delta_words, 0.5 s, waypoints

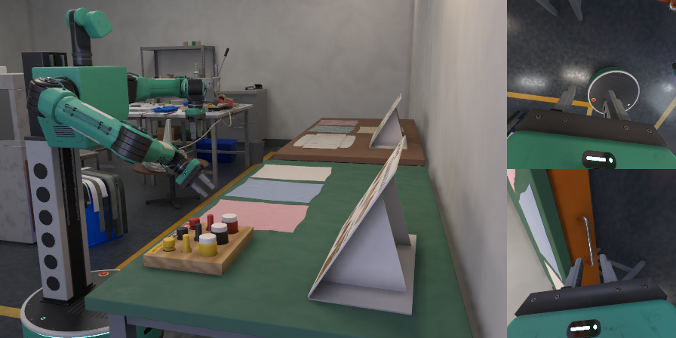R -181 476 1758, 73 66 -19, -64 75 14, 33. L -255 310 2081, 0 100 -1, -29 -1 -96, 59. Base. Camera 1250, 0 22 98, 100 2 0

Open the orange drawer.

R right 71 down 58 near 22 tipaway 1 cw 3 tipright 2 L right 0 B500500500
